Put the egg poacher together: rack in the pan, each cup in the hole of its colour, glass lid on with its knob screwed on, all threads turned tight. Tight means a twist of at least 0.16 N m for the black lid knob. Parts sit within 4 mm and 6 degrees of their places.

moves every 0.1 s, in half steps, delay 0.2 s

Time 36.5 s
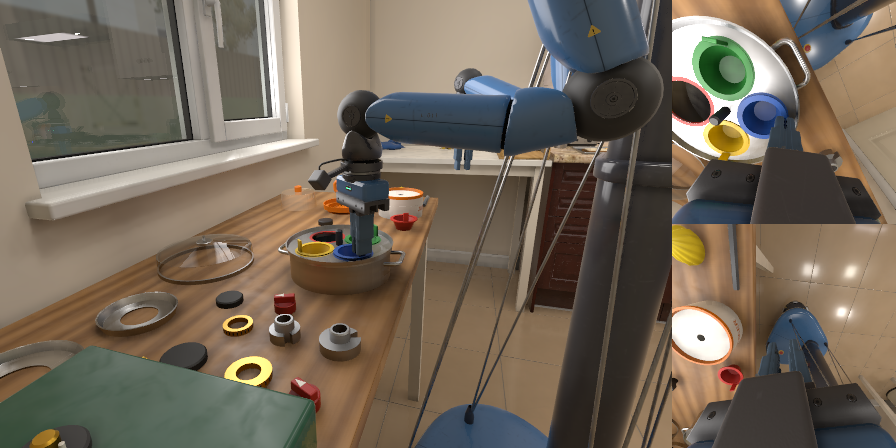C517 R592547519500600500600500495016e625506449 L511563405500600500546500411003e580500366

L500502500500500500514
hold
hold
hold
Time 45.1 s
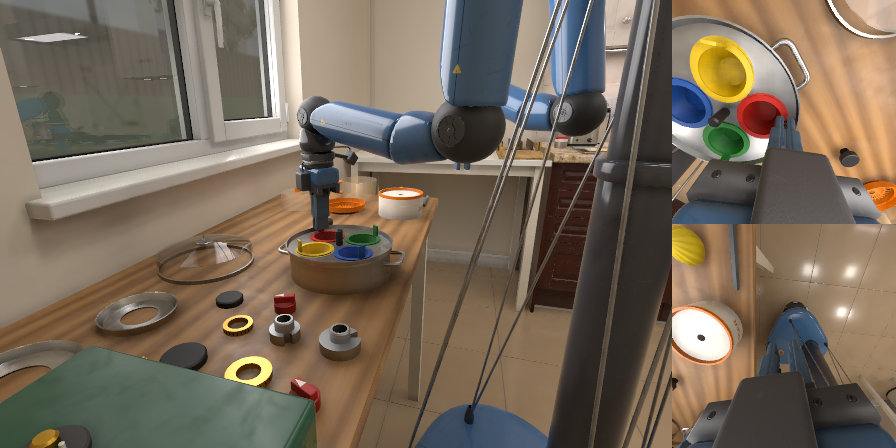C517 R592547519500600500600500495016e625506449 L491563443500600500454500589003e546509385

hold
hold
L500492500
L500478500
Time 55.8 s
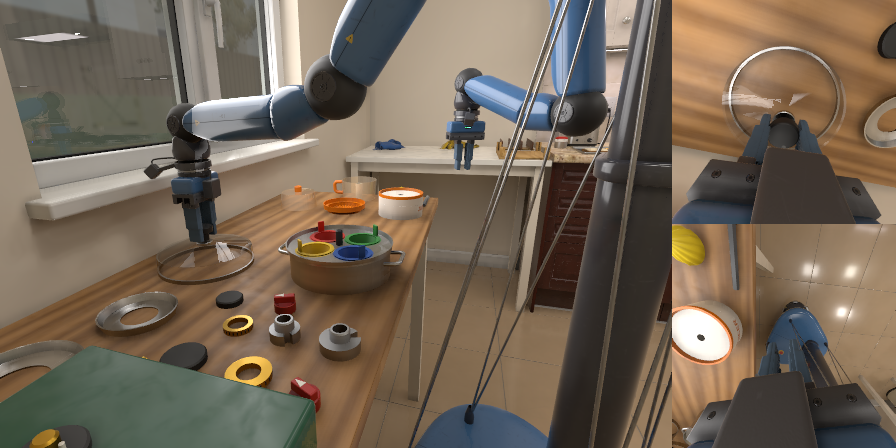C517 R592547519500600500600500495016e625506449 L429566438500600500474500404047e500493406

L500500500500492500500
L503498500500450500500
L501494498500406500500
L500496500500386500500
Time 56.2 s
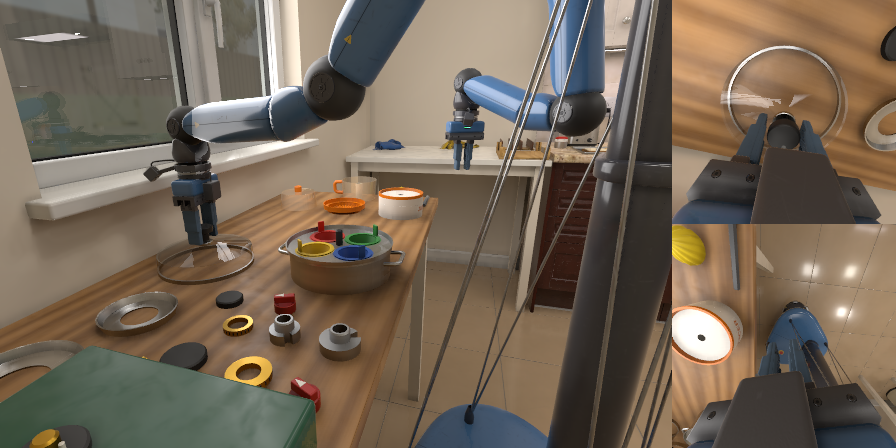C517 R592547519500600500600500495016e625506449 L429566438500600500489500401047e500493406

L500500500500382500500
L500500500500382500500
L500500500500382500500
L500500500500380500500
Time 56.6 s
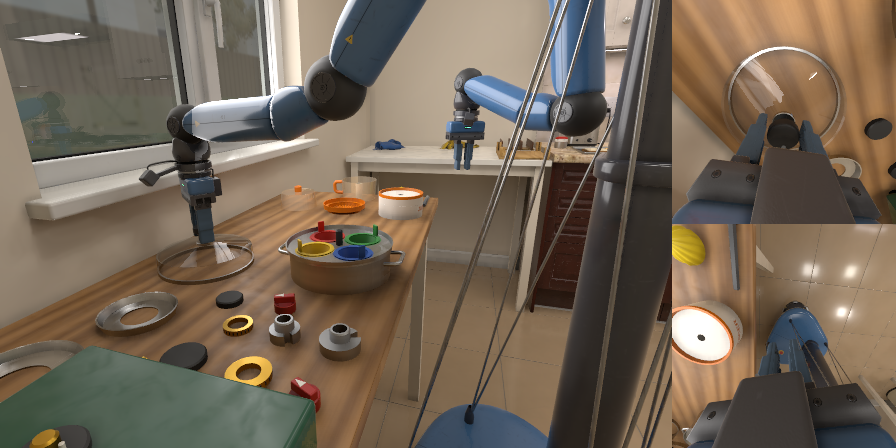C517 R592547519500600500600500495016e625506449 L429566438500600500570500428047e501494406

L500498500500380500500
L500498500500382500500
L500500500500382500500
L500500500500382500500
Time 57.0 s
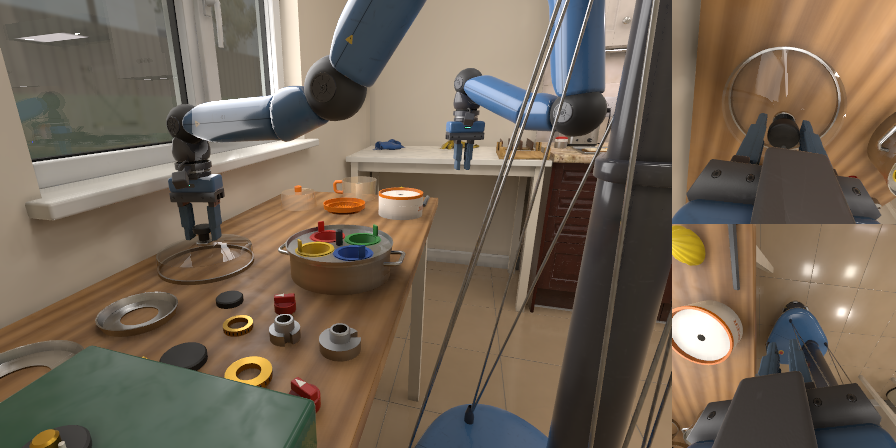C517 R592547519500600500600500495016e625506449 L429565438500600500599500510047e501494406

L500500500500382500500
L500500500500380500500
L501500498500380500500
L500498500500382500500
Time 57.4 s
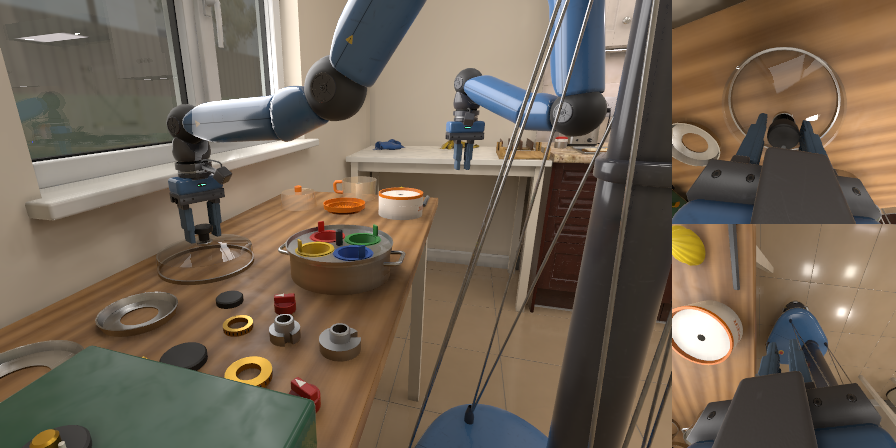C517 R592547519500600500600500495016e625506449 L429566438500600500554500584047e501494406

L500500500500382500500
L500500500500382500500
L500500500500382500500
L500498500502382501500
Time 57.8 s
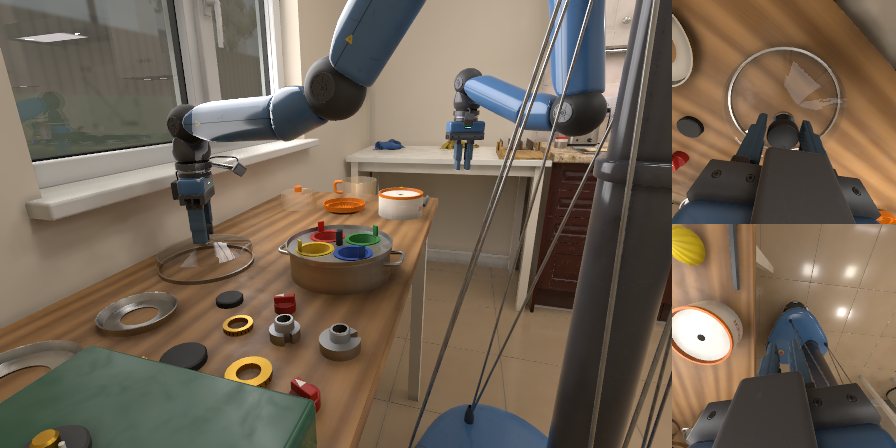C517 R592547519500600500600500495016e625506449 L429566438500600500468500595047e501493406

L501498498502382501500
L501500498500380500500
L500500500500388500480
L502500501500430500500
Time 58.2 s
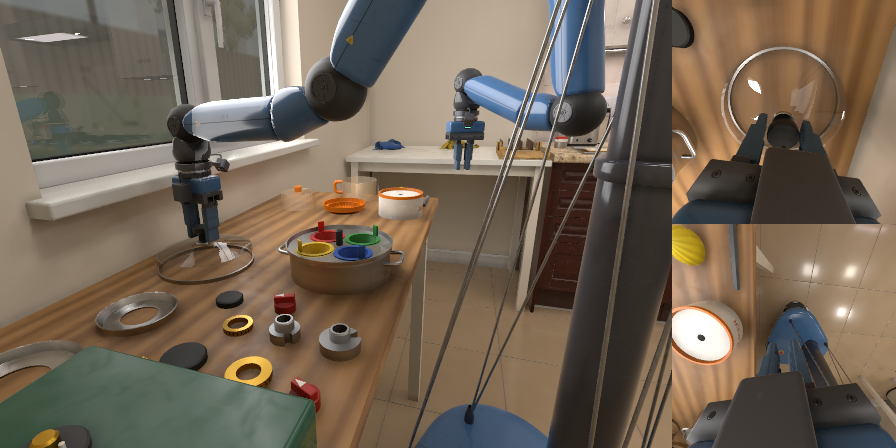C517 R592547519500600500600500495016e625506449 L429566438500600500406500534047e501494406

hold
L500500500
hold
hold
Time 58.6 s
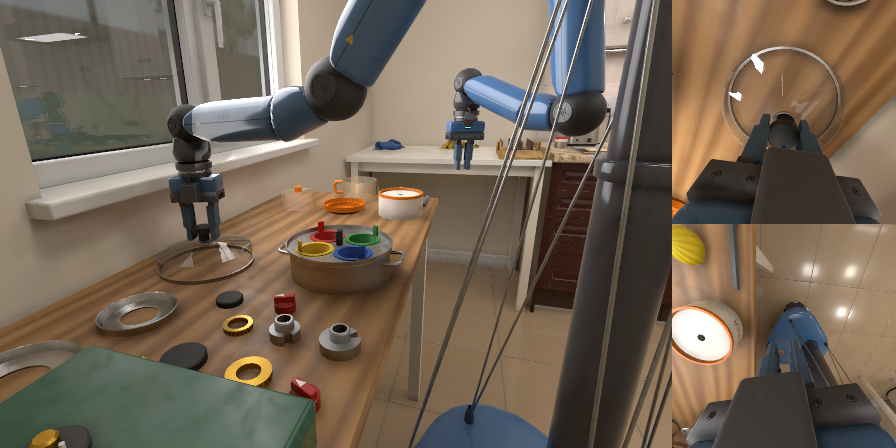C517 R592547519500600500600500495016e625506449 L429566438500600500400500504038e501494406

L500500500500508500500
L500502500500550500500
L500504500500594500500
L500506500500614500500
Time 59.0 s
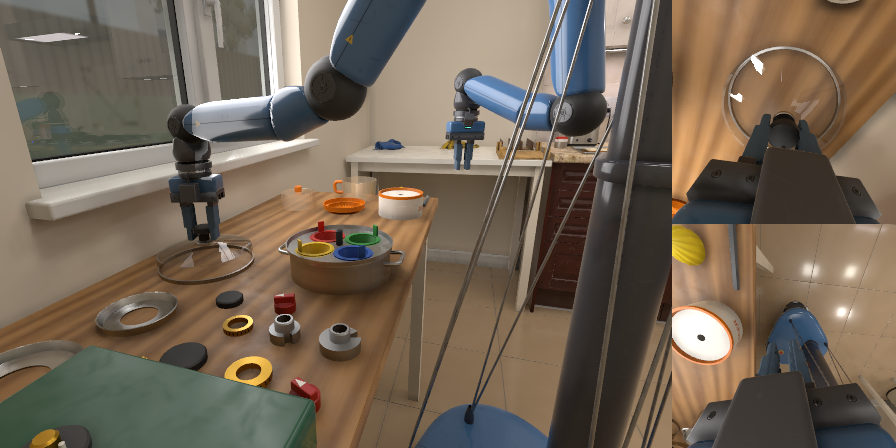C517 R592547519500600500600500495016e625506449 L429566438500600500402500519038e501494406

L500506500500620500500
L500506500500620500500
L500506500500620500500
L500506500500620500500
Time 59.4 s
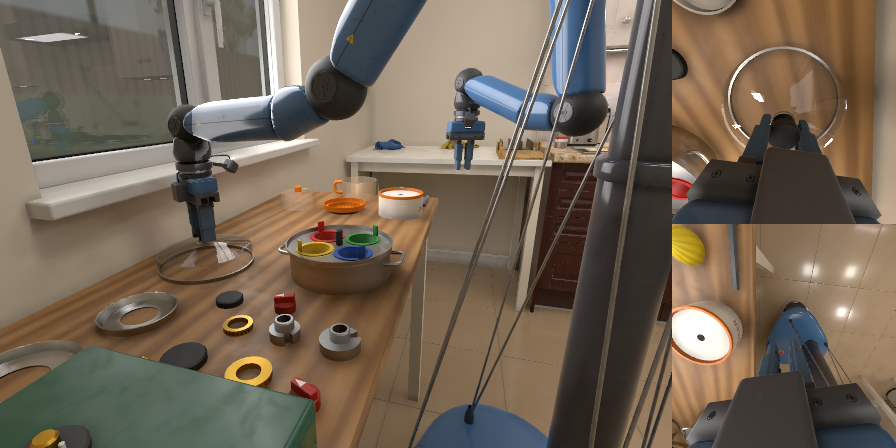C517 R592547519500600500600500495016e625506449 L429566438500600500452500588037e501494406

L500506500500620500500
L500506500500618500500
L500506500500618500500
L500506500500620500500
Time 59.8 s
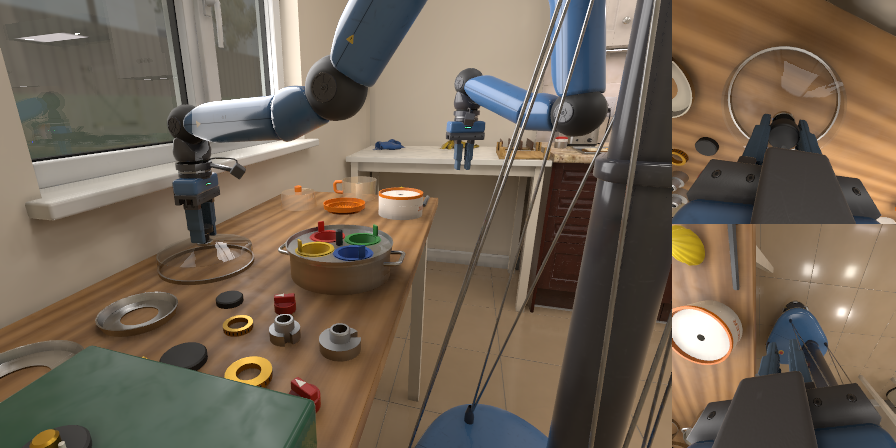C517 R592547519500600500600500495016e625506449 L429566438500600500539500592037e501494406

L500506500500620500500
L500506500500620500500
L500506500500620500500
L500506500500620500500
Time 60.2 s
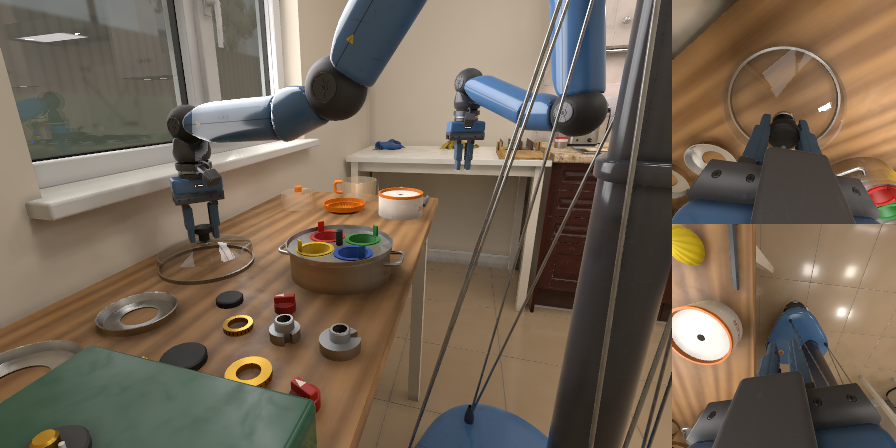C517 R592547519500600500600500495016e625506449 L429566438500600500596500527037e501494406

L500506500500620500500
L500506500500620500500
L500506500500620500500
L500506500500620500500
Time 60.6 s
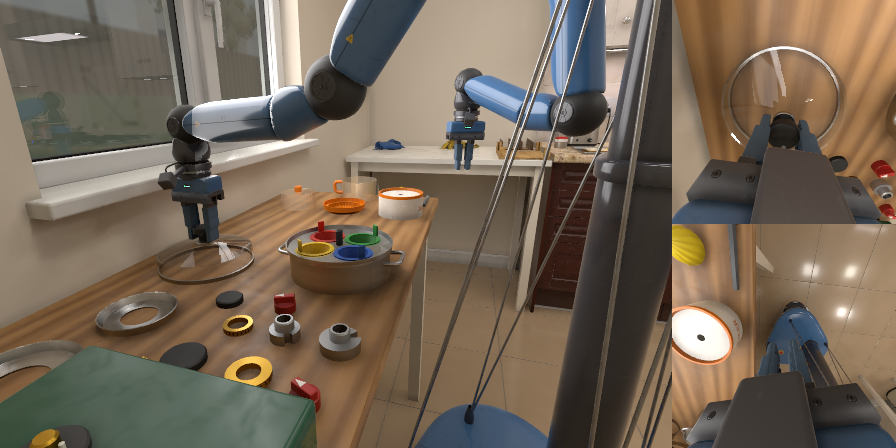C517 R592547519500600500600500495016e625506449 L429566438500600500581500441037e500493406

L500506500500618500500
L500506500500620500500
L500506500500612500500
L500506500500570500500
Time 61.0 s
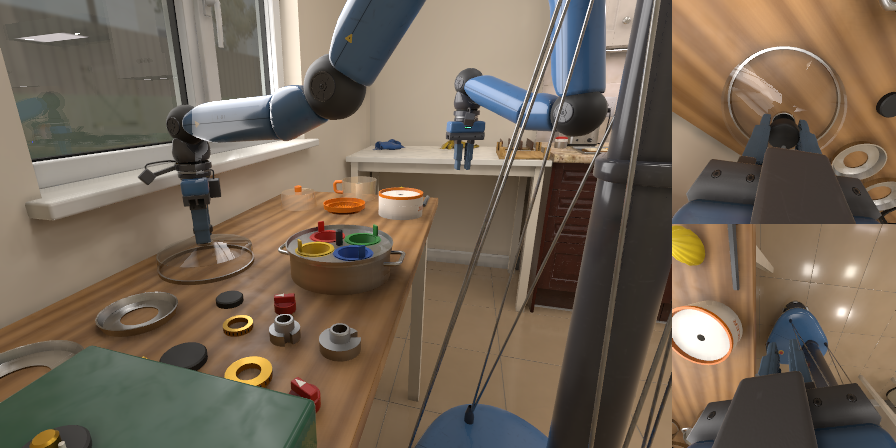C517 R592547519500600500600500495016e625506449 L429566438500600500504500400037e500493406

hold
hold
hold
L500506500500500500510
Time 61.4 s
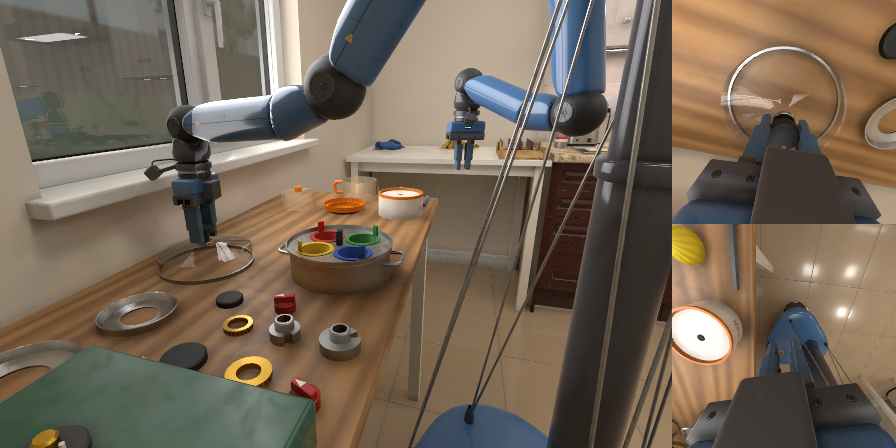C517 R592547519500600500600500495016e625506449 L429566438500600500474500404037e500493406

hold
hold
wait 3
L500496500502474501500
L500492500502426501500
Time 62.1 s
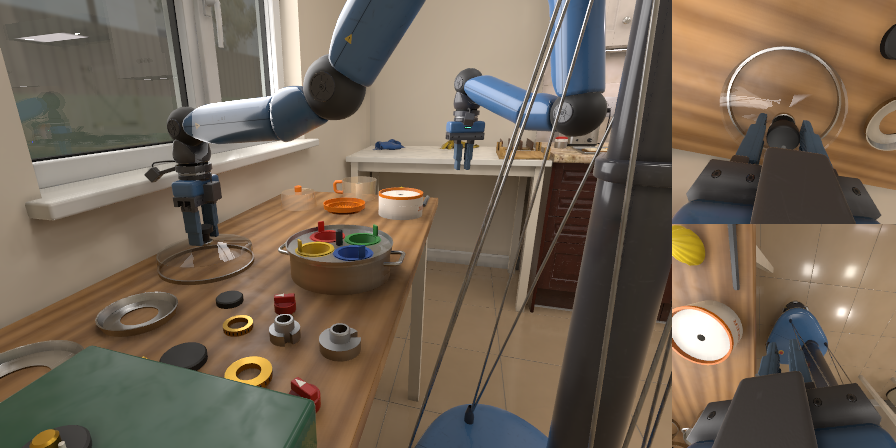C517 R592547519500600500600500495016e625506449 L429567438501600500474500404047e500493406

L501494498500392500500
L500498500498382499500
L500500500500382500500
L500500500500382500500
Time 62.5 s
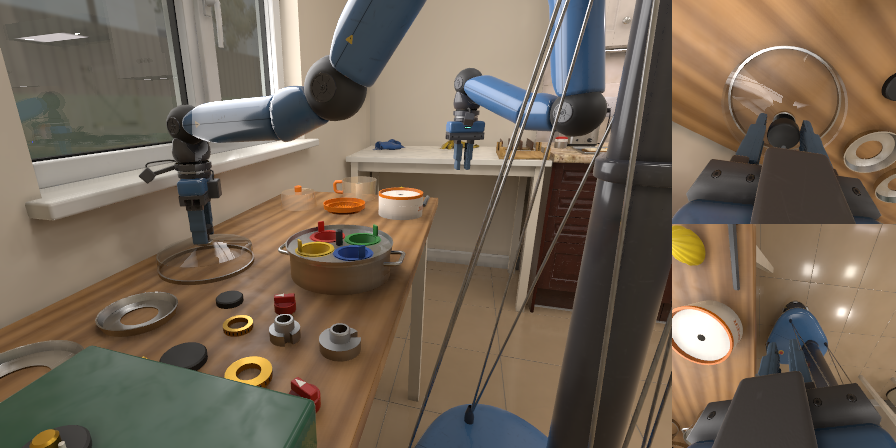C517 R592546519500600500600500495016e625506449 L429566438500600500532500405047e500493406

L500500500500382500500
L500498500500382500500
L502498501500382500500
L503500500500380500500
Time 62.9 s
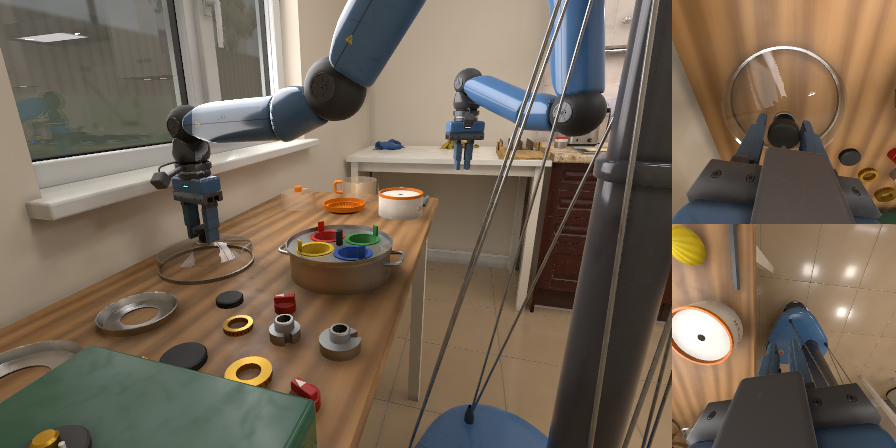C517 R592547519500600500600500495016e625506449 L429566438500600500594500466047e501494406

L500500500500380500500
L500500500500382500500
L500500500500382500500
L500500500500382500500
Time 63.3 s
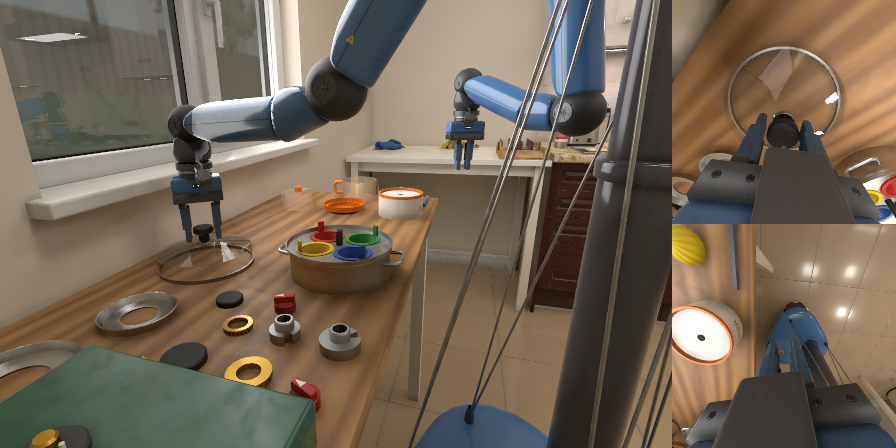C517 R592547519500600500600500495016e625506449 L429566438500600500590500543047e501494406

L500500500500382500500
L500498500500380500500
L500498500500380500500
L500500500502382501500
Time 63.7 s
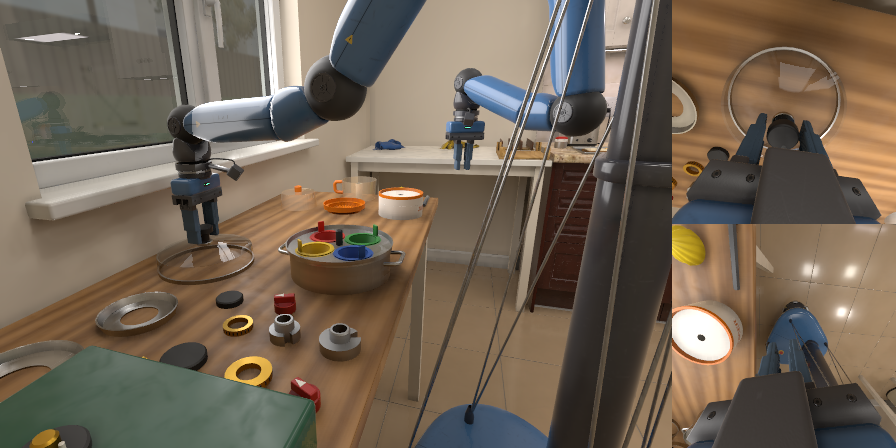C517 R592547519500600500600500495016e625506449 L429566438500600500512500599047e501494406

L501500498502382501500
L501500498500382500500
L500500500500382500500
L500500500500382500500
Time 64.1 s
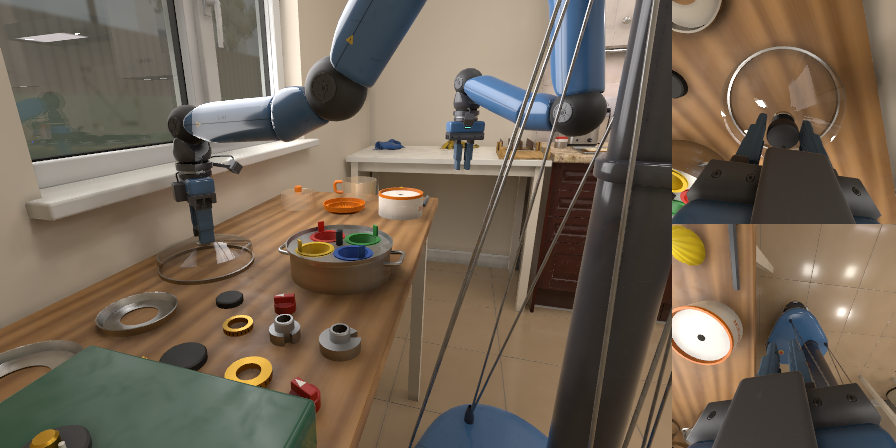C517 R592547519500600500600500495016e625506449 L429566438500600500430500571047e501494406

L500500500500408500479
L500498500500454500500
hold
hold
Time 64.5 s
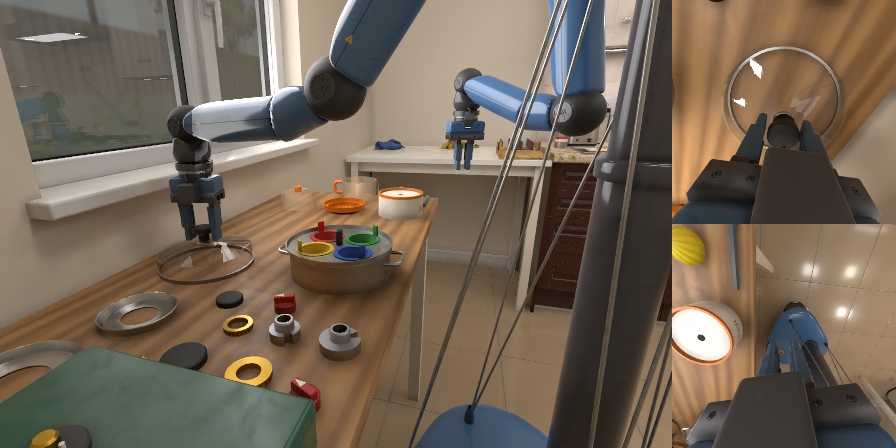C517 R592547519500600500600500495016e625506449 L429566438500600500400500505046e501493406

hold
hold
L500502500500528500500
L500504500500576500500
L500506500500608500500
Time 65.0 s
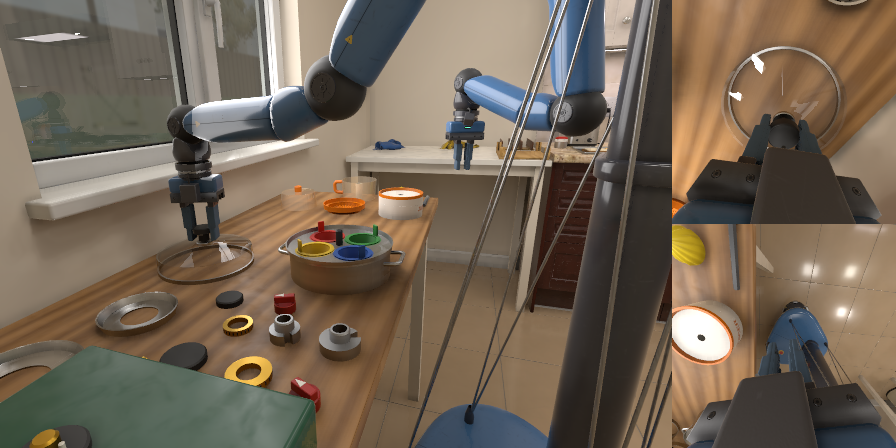C517 R592547519500600500600500495016e625506449 L429566438500600500400500506037e501493406

L500506500500618500500
L500506500500620500500
L500506500500620500500
L500506500500620500500
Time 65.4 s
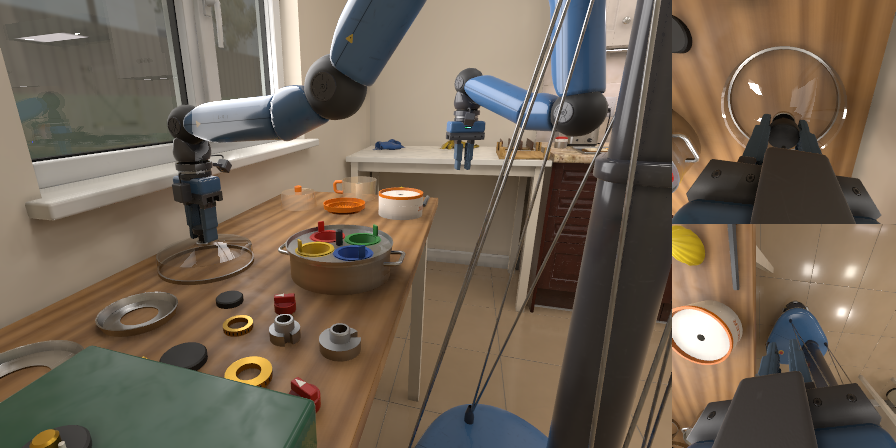C517 R592547519500600500600500495016e625506449 L429566438500600500434500575037e501493406

L500506500500620500500
L500506500500620500500
L500506500500620500500
L500506500500620500500
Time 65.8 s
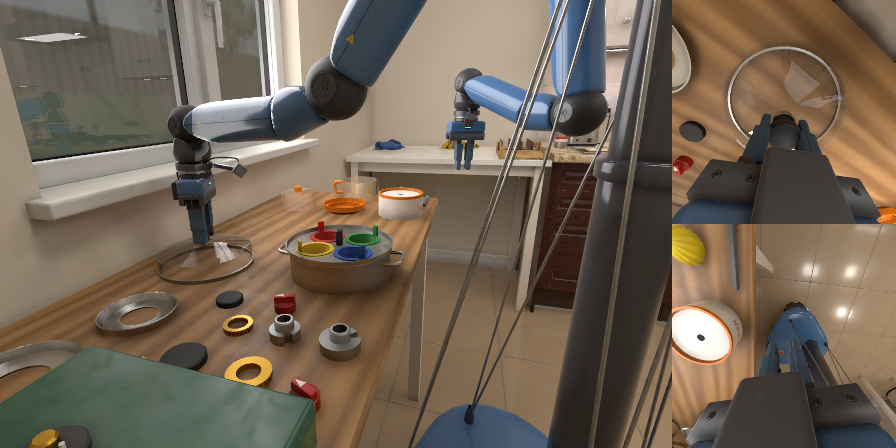C517 R592547519500600500600500495016e625506449 L429566438500600500517500599037e501494406

L500506500500620500500
L500506500498620499500
L500506500498620499500
L500506500500620500500
